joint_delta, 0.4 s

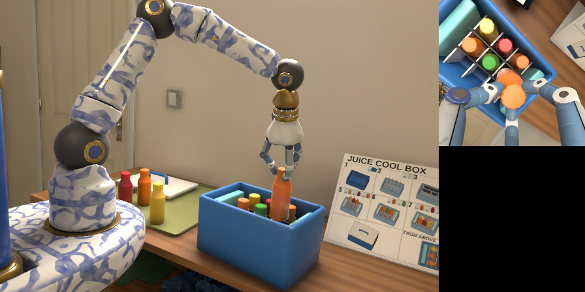R joints 10 26 -51 101 40 61 6, 418 -324 263, 27 4 -96, 14 -99 -1, 28, tips 0 -20 146, 20 12 146, -19 11 146. Torso joints 584. Base. Camera -398 -620 493, 84 51 -20, 53 -85 6

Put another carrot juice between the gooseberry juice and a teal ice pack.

R514517519525525464471485t500525486i469481478m533483477 B500500500
